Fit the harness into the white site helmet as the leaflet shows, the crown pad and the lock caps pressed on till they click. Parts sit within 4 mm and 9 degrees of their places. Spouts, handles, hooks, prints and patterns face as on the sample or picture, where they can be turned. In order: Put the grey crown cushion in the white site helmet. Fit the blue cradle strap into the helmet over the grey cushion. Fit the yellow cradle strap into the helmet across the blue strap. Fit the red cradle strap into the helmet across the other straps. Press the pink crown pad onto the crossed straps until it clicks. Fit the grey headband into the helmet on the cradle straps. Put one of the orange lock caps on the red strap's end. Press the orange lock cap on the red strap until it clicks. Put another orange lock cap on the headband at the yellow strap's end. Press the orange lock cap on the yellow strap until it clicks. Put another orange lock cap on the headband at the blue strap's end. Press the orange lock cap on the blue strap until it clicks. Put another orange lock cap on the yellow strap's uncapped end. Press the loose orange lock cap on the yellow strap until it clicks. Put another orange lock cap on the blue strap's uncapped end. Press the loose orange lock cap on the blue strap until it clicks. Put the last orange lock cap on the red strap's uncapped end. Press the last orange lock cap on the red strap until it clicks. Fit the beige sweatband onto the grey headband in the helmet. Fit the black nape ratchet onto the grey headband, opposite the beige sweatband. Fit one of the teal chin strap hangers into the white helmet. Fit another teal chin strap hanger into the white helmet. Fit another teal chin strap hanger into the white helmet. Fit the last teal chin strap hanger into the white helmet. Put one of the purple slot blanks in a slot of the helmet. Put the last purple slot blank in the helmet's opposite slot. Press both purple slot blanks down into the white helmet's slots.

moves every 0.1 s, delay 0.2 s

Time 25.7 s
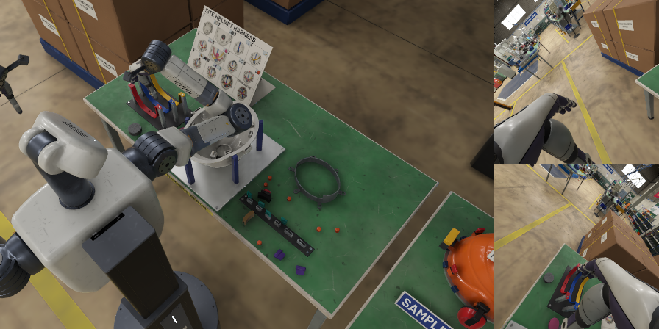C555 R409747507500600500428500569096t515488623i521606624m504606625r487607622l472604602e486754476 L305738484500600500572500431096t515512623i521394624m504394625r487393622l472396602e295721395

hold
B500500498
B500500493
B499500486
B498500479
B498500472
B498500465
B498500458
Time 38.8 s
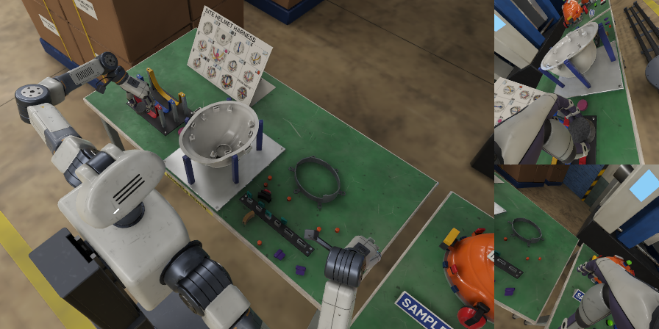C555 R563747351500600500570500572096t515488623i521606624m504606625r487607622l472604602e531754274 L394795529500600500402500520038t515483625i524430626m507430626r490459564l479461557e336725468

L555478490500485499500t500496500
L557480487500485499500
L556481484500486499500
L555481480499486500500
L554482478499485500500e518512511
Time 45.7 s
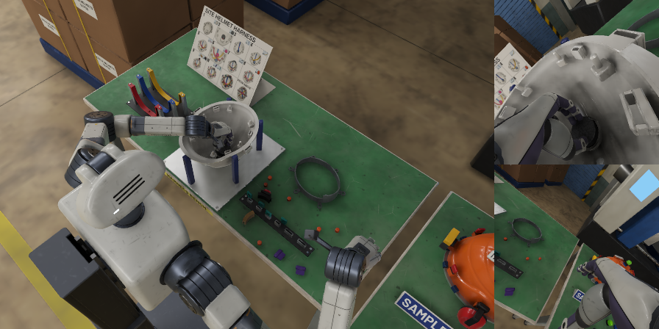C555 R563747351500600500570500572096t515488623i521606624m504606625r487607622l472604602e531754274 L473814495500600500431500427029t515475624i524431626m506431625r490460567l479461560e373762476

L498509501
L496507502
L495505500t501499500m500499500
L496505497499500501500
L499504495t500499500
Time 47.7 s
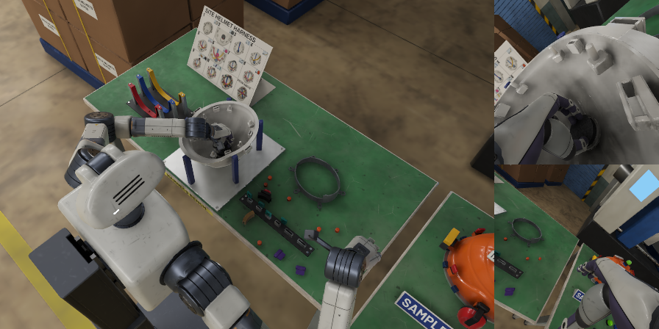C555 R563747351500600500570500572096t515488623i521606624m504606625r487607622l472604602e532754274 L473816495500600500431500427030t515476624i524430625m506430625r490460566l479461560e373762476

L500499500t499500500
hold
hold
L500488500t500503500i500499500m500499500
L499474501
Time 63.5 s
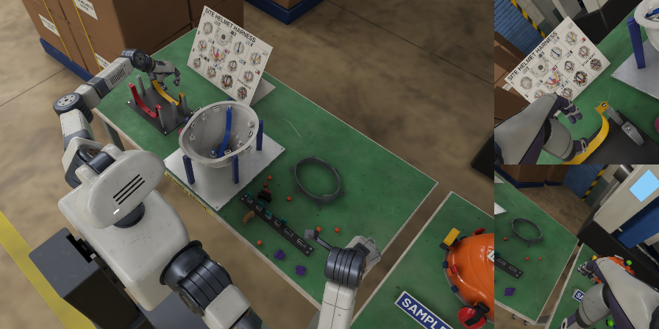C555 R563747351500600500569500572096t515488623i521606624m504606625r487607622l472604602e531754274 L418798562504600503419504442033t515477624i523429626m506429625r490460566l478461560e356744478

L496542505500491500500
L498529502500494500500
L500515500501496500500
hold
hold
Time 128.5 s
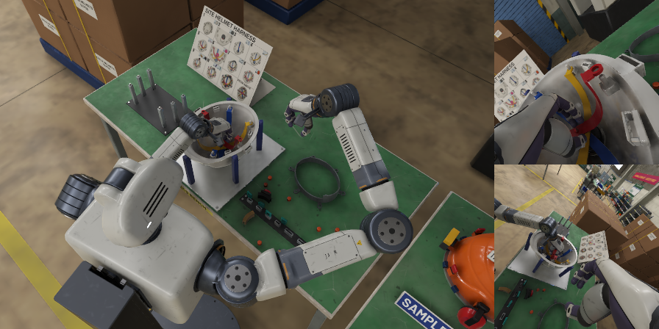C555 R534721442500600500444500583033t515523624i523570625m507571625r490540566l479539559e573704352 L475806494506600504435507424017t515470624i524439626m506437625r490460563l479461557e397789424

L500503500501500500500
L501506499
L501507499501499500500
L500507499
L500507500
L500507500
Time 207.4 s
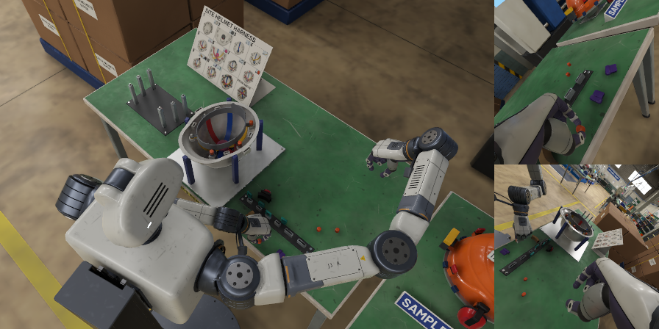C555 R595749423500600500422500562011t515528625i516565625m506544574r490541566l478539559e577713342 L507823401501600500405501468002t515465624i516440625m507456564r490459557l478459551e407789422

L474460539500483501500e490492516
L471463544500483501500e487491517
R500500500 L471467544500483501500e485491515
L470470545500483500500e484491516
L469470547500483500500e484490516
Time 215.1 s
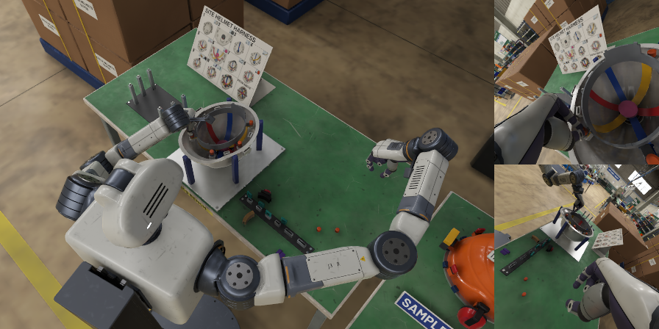C555 R595749422500600500422500562011t515528625i516565625m506544574r490541566l478539559e577713342 L446782488500600501500501400000t515460624i517449625m506456567r490459559l479459554e376774441

Lt501491498i501506498m500499499
Lt501487496i502512495
Li502510496l500501500
Lt502490497i502509497m500500501r500500501l501501501
Lt501498498i500500499m500501504r500501504l501502502
Lt501508500i498486502m500500506l501501506
L500500501500500501500t500512500i497484501m500500506r500503504l500502505
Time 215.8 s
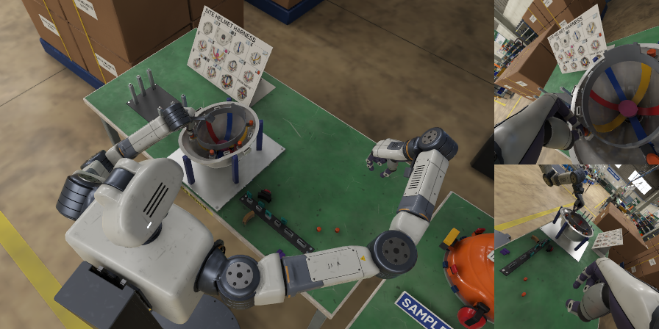C555 R595749423500600500422500562011t515528625i516565625m506544574r490541566l478539559e577713342 L446782488499600500499500400000t514460624i517450625m506455565r490458557l478459552e376773442

L500495501i498484501m500500506r500502504l500501504
L500483501500502500500t500506500i499489499l500500502
L500469501500504499500i500497498m500500502
L500454502500506500500i500500499r500499501l500500501
L499446503500507500500r500499501e508472524
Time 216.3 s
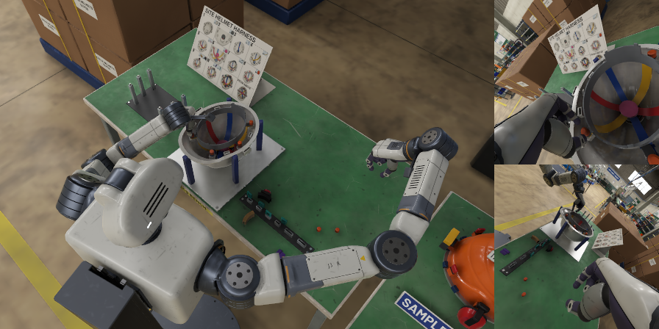C555 R595749423500600500422500562011t515528625i516565625m506544574r490541566l478539559e577713342 L446780488499600499499499400011t514471624i515434626m506456574r490461564l479461558e377772443

L499444503500507500500e499459529
L498450503500506499500r500500501e491454527
L499462502500505499500e491461520
L499476502e494475512
L500489501500502500500
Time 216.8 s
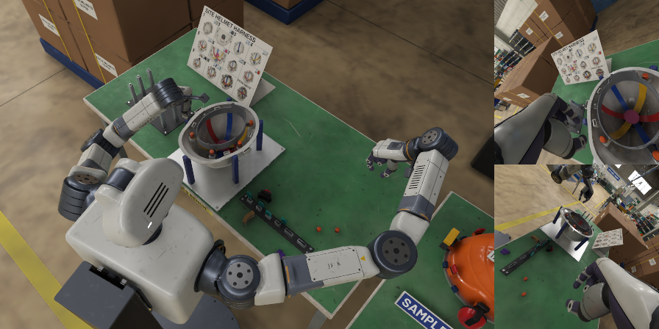C555 R595749423500600500422500562011t515528625i516565625m506544574r490541566l478539559e577713342 L446756489499600500488500401012t515472624i515434625m506456574r491460565l479461559e378757454

hold
hold
hold
hold
B499495491
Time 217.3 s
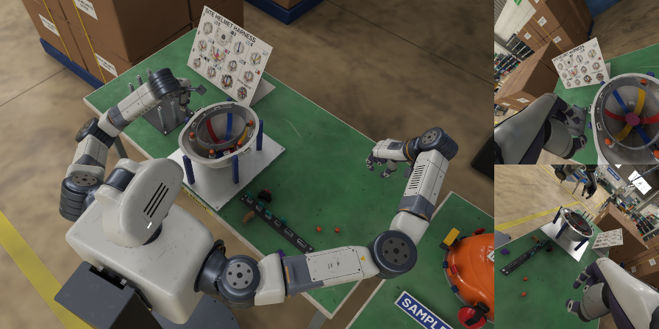C555 R595749423500600500422500562011t515528625i516565625m506544574r490541566l478539559e577713342 L446749490499600500485500401012t515472624i515434625m506456574r491460566l479461559e376751457

B497486474
B494476456
B492468442
B492464436
B495466440
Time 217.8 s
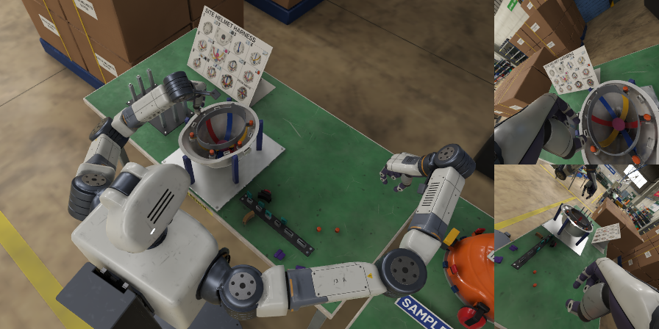C555 R605749405500600499427501569011t515529625i516565625m506544574r490541566l478539559e580713329 L463750485500600500476500403012t515472624i515434625m506456574r491460566l479461559e388751457

B497471449
B499481466
hold
hold
hold
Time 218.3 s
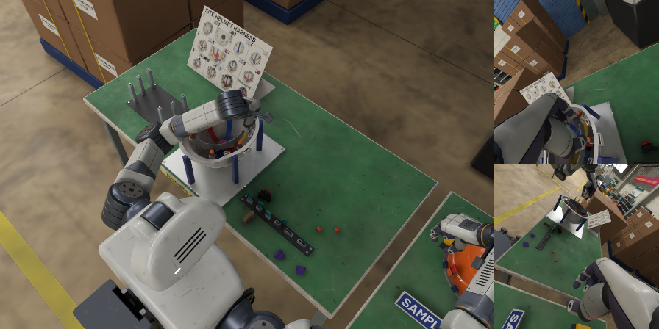C555 R627750363499600501441499580011t515528625i516565625m506544574r490541566l478539559e588713291 L501749466499600501460500408012t515472624i515434625m506456574r491460566l479461559e424751453

hold
hold
hold
hold
hold
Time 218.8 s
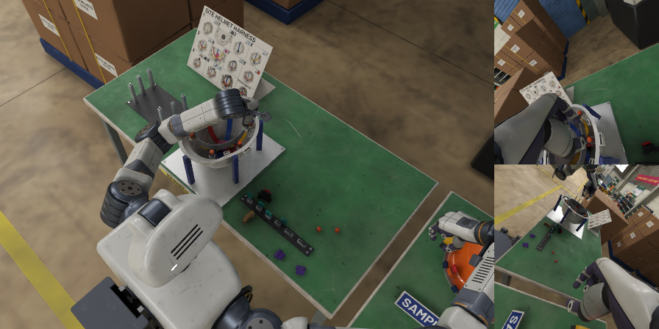C555 R626749365500600500440500580011t515528625i516565625m506544574r490541566l478539559e588713291 L499749467500600500460500408012t515472624i515434625m506456574r491460566l479461559e424751454

L500501500t500502500i500498500
L507506493500503500500t500503500i500497500e498496502
L517514484500506500500t500503500e497491504
L527522476500509500500e499487506
L533528470500511500500e508492503
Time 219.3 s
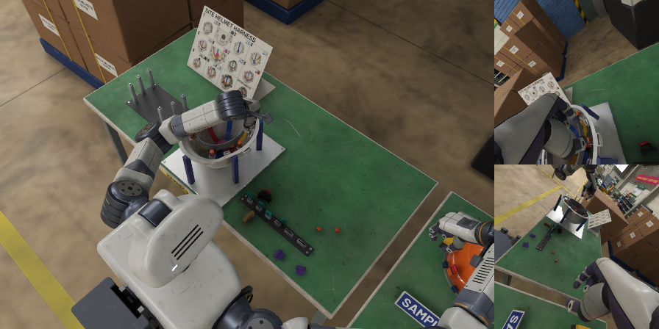C555 R626749364500600500440500580011t515528625i516565625m506544574r490541566l478539559e588713291 L501751466500600500458500409015t515474624i515432625m506456574r491460566l479461559e424751454

L536532467500513500500
L537533466499513500500
L537533466499513499500
L537531466500513499500
L536532466500513499500
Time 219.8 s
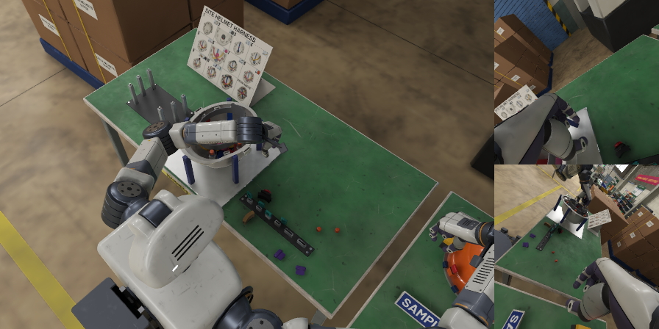C555 R626749364500600500440500580011t515528625i516565625m506544574r490541566l478539559e588713291 L518765451499600500441499419016t515475624i515432625m506456574r491460566l479461559e429750454

L537532466500513500500
L537532466500513500500e525512486
L537532466500513500500e525511486
L536534467500513499500e523512484
L535535468500513499500e522514482
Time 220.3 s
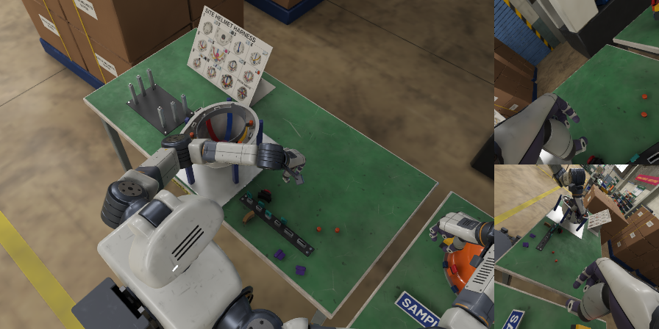C555 R626749364500600500440500580011t515528625i516565625m506544574r490541566l478539559e588713291 L536780435499600500425500434016t515475624i515432625m506456574r491460566l479461559e442758447

L533537469500513499500e520513481
L531541471500513500500e519513481
L528545474499513500500e515514481
L525548477499513499500e513514482
L520550482500513499500
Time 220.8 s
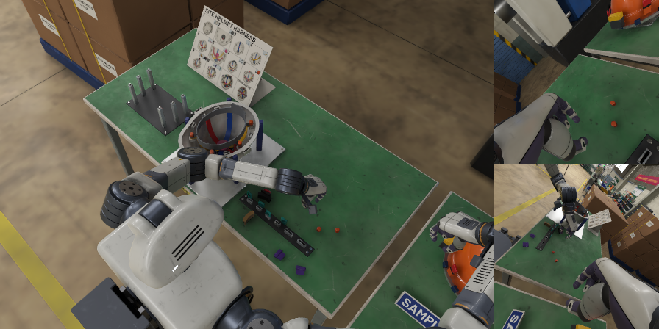C555 R626749364500600500440500580011t515528625i516565625m506544574r490541566l478539559e588713291 L553799420499600500412499452016t515475624i515432625m506456574r491460566l479461559e453763439

L514551487500512499500
L508542493500509499500
L503531497500506499500
L501516500500504499500
hold
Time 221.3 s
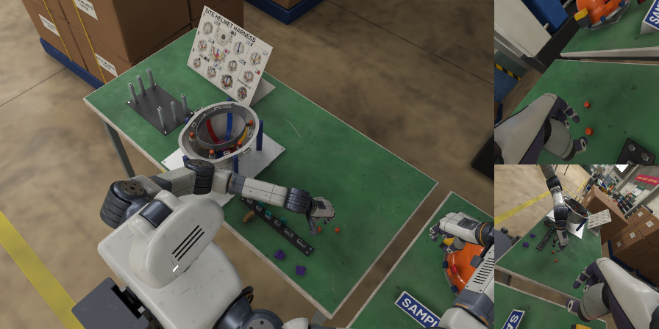C555 R626749364500600500440500580011t515528625i516565625m506544574r490541566l478539559e588713291 L561821413500600500405500470016t515475624i515432625m506456574r491460566l479461559e458770431

L500501501
hold
hold
L500505499t501495500i500505500
L501510498500499501500
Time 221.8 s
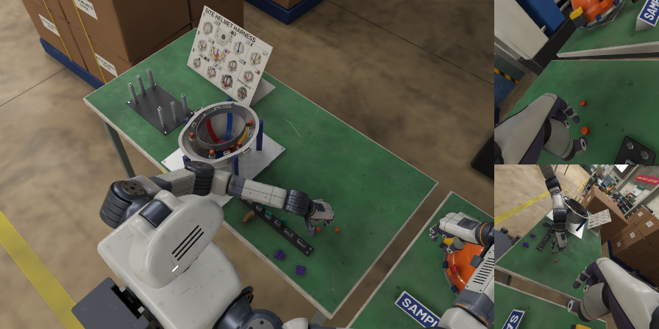C555 R626749364500600500440500580011t515528625i516565625m506544574r490541566l478539559e588713291 L561824413500600500404500472016t515475624i515432625m506456574r491460566l479461559e457771430

L501513498t500495500i500505500
L501511499t500496500i500505500
Li500505500
L499503500t500497500i501505500
Lt500496500i501505500
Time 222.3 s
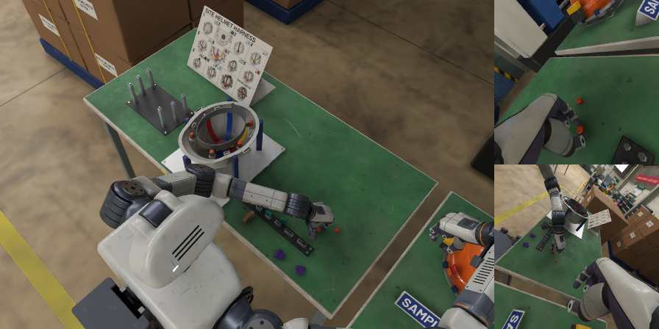C555 R626749364500600500440500580011t515528625i516565625m506544574r490541566l478539559e588713291 L561828413499600500404499471007t515469624i515438626m506456574r491460566l479461559e458772428

Lt500499499i500503499
Lt501494498i501507497m500501498r499499499l500499499
Lt501488496i502512495m500500497r500500497l501500497
Lt501486496i502513496m500500497l501499497
Lt501486496i502512496m500500497r500500497
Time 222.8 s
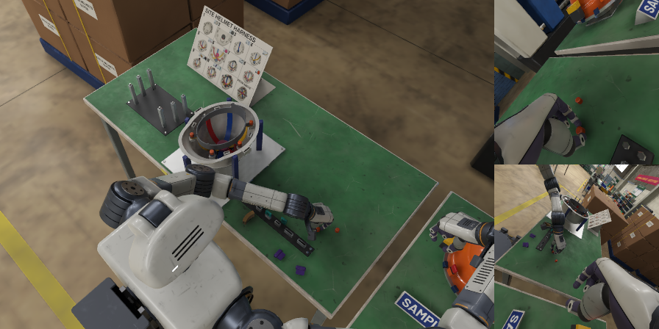C555 R626749364500600500440500580011t515528625i516565625m506544574r490541566l478539559e588713291 L561829413499600500404499471004t515468624i516442625m506456574r490460566l479461559e458773428

Lm500500497r500500497l501500498
L500494501t502489497i502510496m500500497r500500497l500500498
L499482502500501500500t501494498i500506498m500500497r500500497l500500498
L495470508t501495499i500504499m500500497r500500497l500500498e495487516
L488462518500502500500m500500497r500499498l500499498
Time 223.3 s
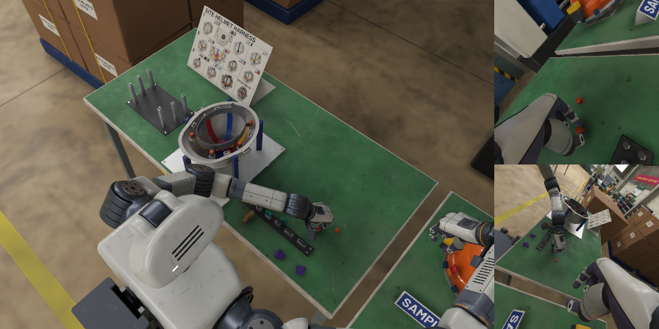C555 R626749364500600500440500580011t515528625i516565625m506544574r490541566l478539559e588713291 L561827413500600500404499471003t515467624i516442625m507456569r491460561l479460555e458773428

L480461529500503500500
L474464538500503500500i501506498r499498499
L470469542500503500500t501493498i501508497m500500499l500499499
L469470545500503500500t501491497i501509497m500499498r499499499
L468471545500504500500r500499499l500499499e464477527
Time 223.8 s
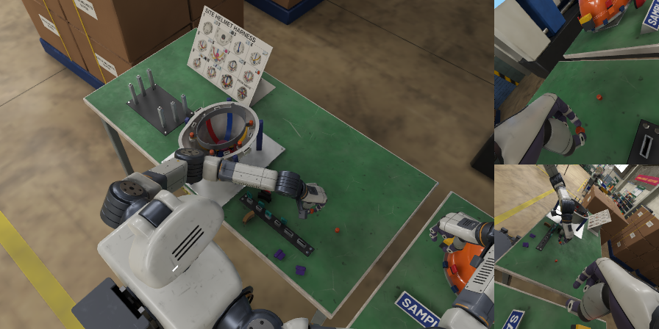C555 R626749364500600500440500580011t515528625i516565625m506544574r490541566l478539559e588713291 L552810425500600500403500475003t515467624i516442625m507456565r490459558l479459553e450765439

L468472545t501492498i501507498r500499498e464476524
L468472546500503500500t501495499i501505499r500499499
L468472546499503500500i501505498m500501501
L469472546499504500500r500500501l500501501
L469471545500503500500
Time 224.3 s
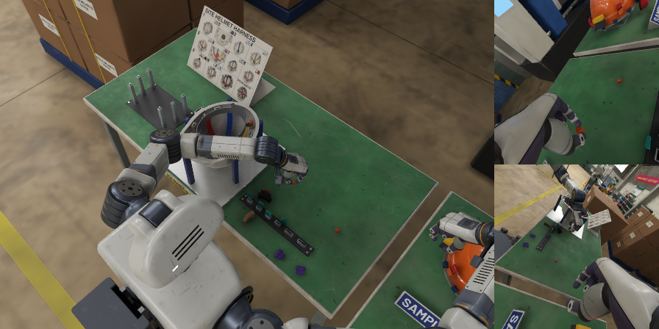C555 R626749364500600500440500580011t515528625i516565625m506544574r490541566l478539559e588713291 L537797446500600501402500480004t515467624i516442626m507455564r490457556l478458551e432755451

L469471545500503501500
L468472544500503501500
L469472545500503500500
L468472545500503500500
L468473545500503500500
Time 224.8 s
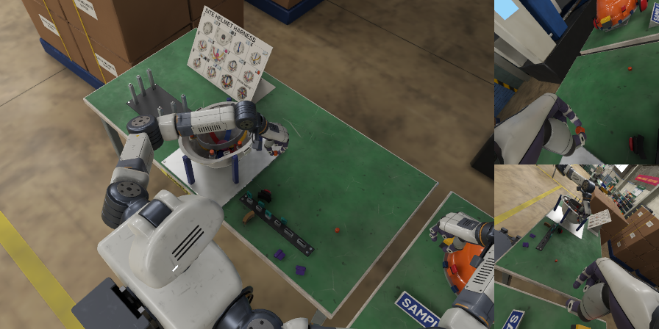C555 R626749364500600500440500580011t515528625i516565625m506544574r490541566l478539559e588713291 L521783467500600500401500486003t515467624i516442625m507456565r490458557l478459552e417745456

L469472545500503500500
L469472545500503500500e487483503
L469471546500503501500e491482503
L468472546500503501500e495483503
L469472545500504500500
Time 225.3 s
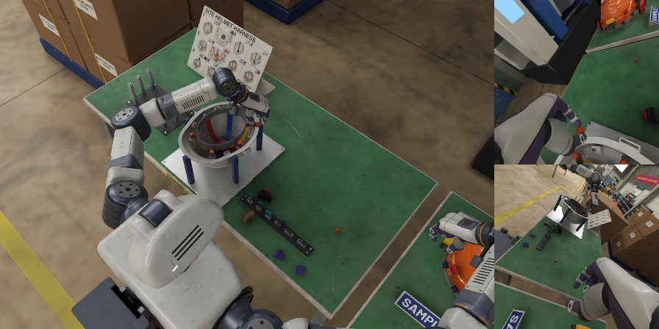C555 R626749364500600500440500580011t515528625i516565625m506544574r490541566l478539559e588713291 L505769489501600500400501491003t515467624i516442625m507456565r490458557l478459552e408737457

L468473544500504500500
L469474544500503500500
L471482541500502500500
L475493536500502500500
L481511527500502501500t501493498l501500500
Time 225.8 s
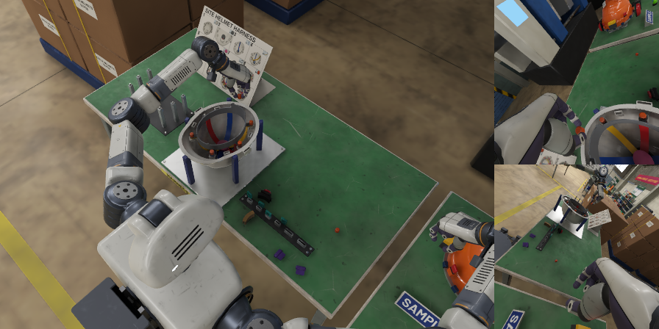C555 R626749364500600500440500580011t515528625i516565625m506544574r490541566l478539559e588713291 L489756511501600500400501496004t515467624i516442625m507456565r490458557l478459552e408730459

L487528520501502501500t501494498
L492543512501503500500r500500501
L496553506501503500500m500500501
L499551502500503500500
L500540500e502512498
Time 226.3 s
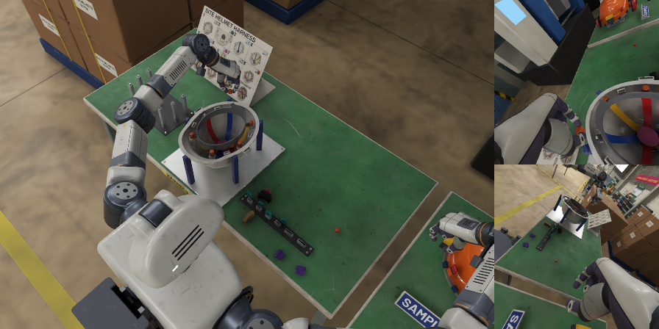C555 R626749364500600500440500580011t515528625i516565625m506544574r490541566l478539559e588713291 L482766521501600500400501501003t516467624i516442625m507456565r490458558l479459552e412731459

L501525500
hold
L500503500
hold
hold
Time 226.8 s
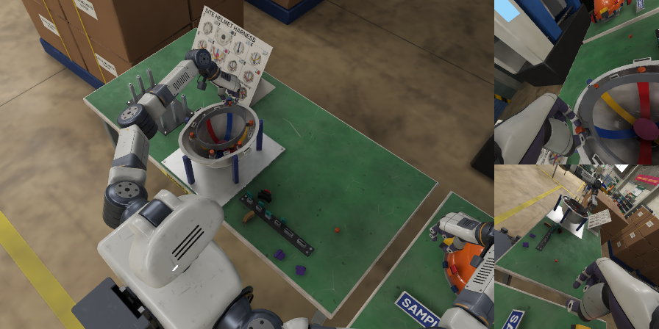C555 R626749364500600500440500580011t515528625i516565625m506544574r490541566l478539559e588713291 L482781521500600500400500502003t516467624i516441625m507456565r490458558l479459552e413736458

L500501499
L500503499500500499500
L500505499
L500507499
L501507499500500499500
L501507500
L500506500
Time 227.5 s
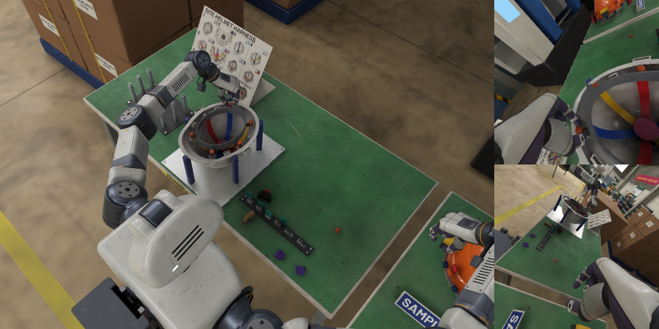C555 R626749364500600500440500580011t515528625i516565625m506544574r490541566l478539559e588713291 L481782521501600500400501502003t516467624i516441625m507456565r490458558l479459552e412737458

L500504500
hold
hold
Lt501497499i500503499
Lt500499500i500501500
Lt500502500i500498500
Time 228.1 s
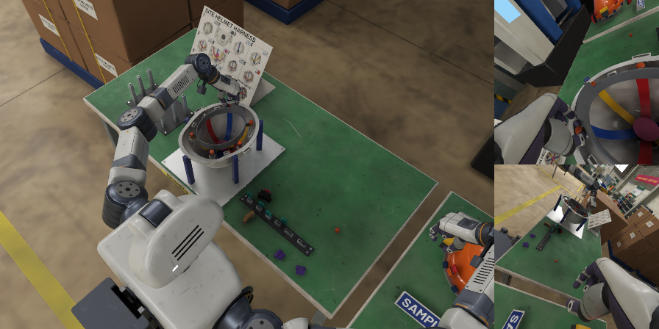C555 R626749364500600500440500580011t515528625i516565625m506544574r490541566l478539559e588713291 L482785521502600500400502502003t516467624i516441625m507456565r490458558l479459552e412738457

Lt500503500i500497500
hold
hold
L500499500i500497500m500500502r500502503l500502502
L500495500i499497500r500502504l501503503
L500492501m500502505r500501503l500501505
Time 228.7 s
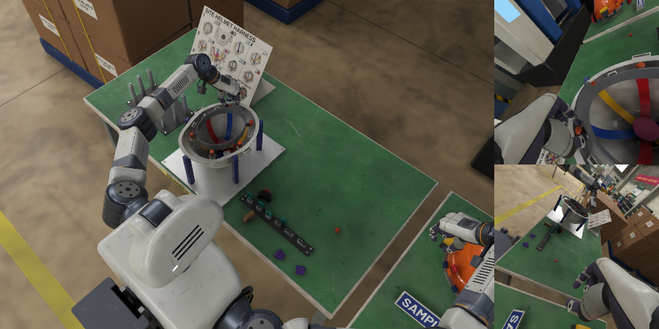C555 R626749364500600500440500580011t515528625i516565625m506544574r490541566l478539559e588713291 L482785521502600500400502502008t516470624i516438625m507456566r490458558l479459552e412738457

L500491502501500502500t499501500r500500502
L500492502m500501504r500500502l500500503
L501495501500500502500t499501501r500500502
Lm499500502r500500502l501500502
Lm499500502r500500502
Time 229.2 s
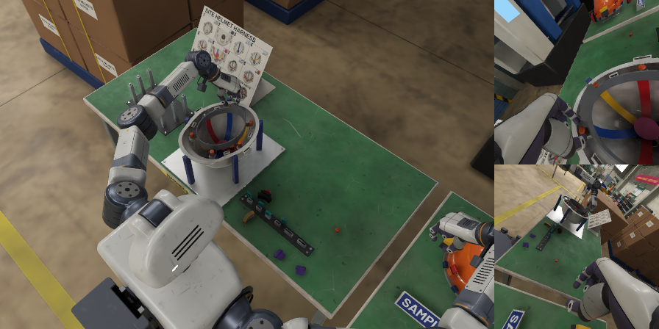C555 R626749364500600500440500580011t515528625i516565625m506544574r490541566l478539559e588713291 L482782521501600501400501502009t515470624i515435625m507458570r490459562l478461557e413737458

Lm500499502r500500502
Lt500495500i500503500
Lt500494500i500504500m500499501
L499500501t500494500i500504500
Lt500494500i500505500
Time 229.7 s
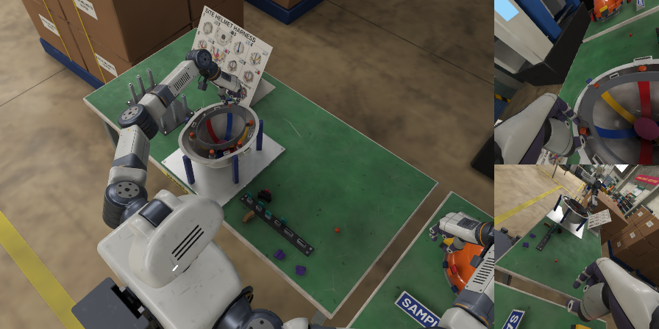C555 R626749364500600500440500580011t515528625i516565625m506544574r490541566l478539559e588713291 L482781522500600500400500502007t515469625i515436625m507457574r490460566l479461560e413737458

Lt500495500i500505500
Lt500495500i500505500
Lt500494500i501505500
L500502500i501505500
L500505500i501505500
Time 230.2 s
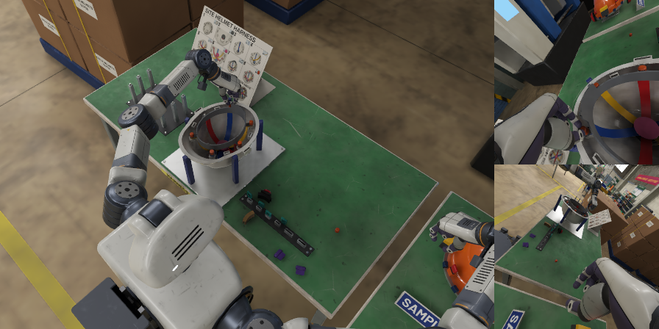C555 R626749364500600500440500580011t515528625i516565625m506544574r490541566l478539559e588713291 L482781522500600500400500502000t515461625i516443626m506457574r490460566l479461560e413736458

L499509500t500496498i500504498
L499511500t501490496i501509496m500500498r500500498l500500498
L498515500t502484494i503514494m500500497r500500497l500500497
L498519500t502484494i503516494m500500497l501500497
L497521500t502484495m500500497r500500497l501499497
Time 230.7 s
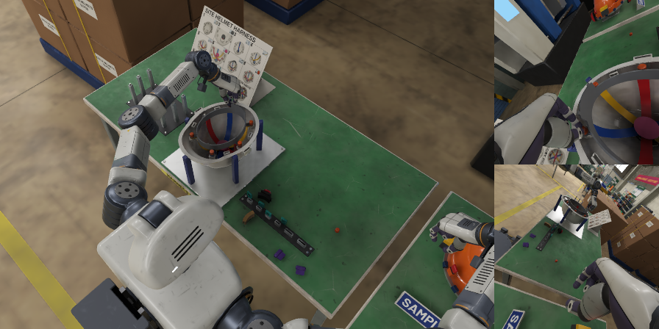C555 R626749364500600500440500580011t515528625i516565625m506544574r490541566l478539559e588713291 L482783522501600501400501502000t514457624i516446625m506457573r490460565l479461559e413737458

L497524500m500500497r500500497
L497525501m500500497l500500498
Lm500500497r500500497l500500498
L499519501
L500512501m500500497r500499497l500499498
